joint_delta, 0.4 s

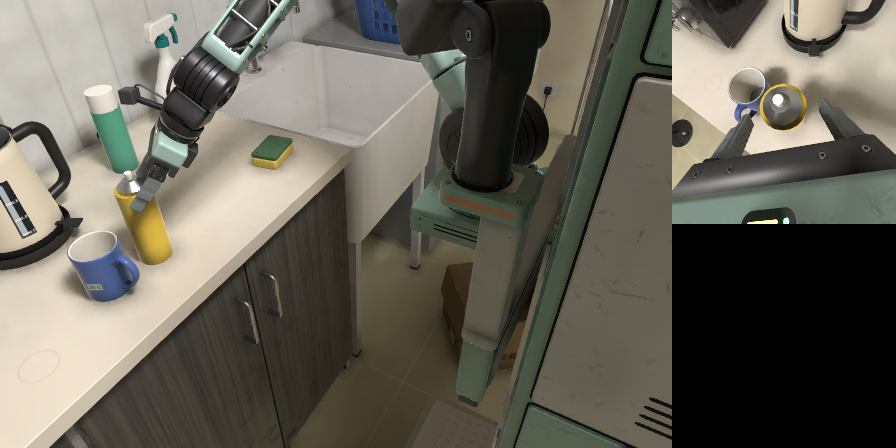R joints 25 42 64 118 -96 21 -117, 721 144 1030, 47 44 -77, 68 -73 0, 92. Torso joints 695. Camera 48 571 1510, 43 -65 -63, -85 -52 -5

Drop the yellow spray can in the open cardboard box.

R469564467468434482487500
